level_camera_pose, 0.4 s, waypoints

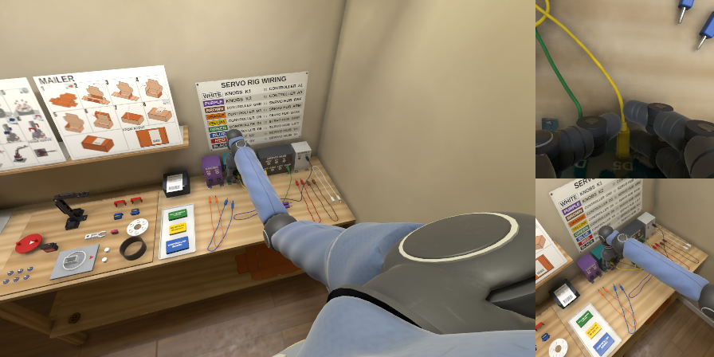R -151 891 881, 0 100 0, -97 0 -25, 3, tips 0 -14 175, 15 8 177, -15 14 178. Base. Head -34 45. Camera 943, 0 71 70, 100 0 0
R462723470500600500403500475003t500500500i500500500m500500500 B500500500 E500500

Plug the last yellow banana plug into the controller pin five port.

R462723470500600500403500475018t500494501i500512501m500506500 E501500
